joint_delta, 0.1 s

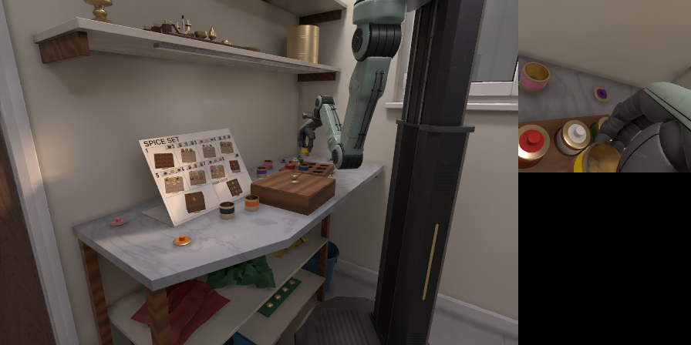R joints 80 13 118 7 -95 -8, 219 -510 136, 0 2 -100, 37 -93 -1, 44, tips 20 23 148, 30 87 149, 8 86 150, -14 51 67. Torso joints 665. Base. Camera 383 941 402, 6 -96 -27, -100 -6 0

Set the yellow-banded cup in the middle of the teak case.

R508499466479548520485t501511498i499495499m500495498r500500500 B500500500
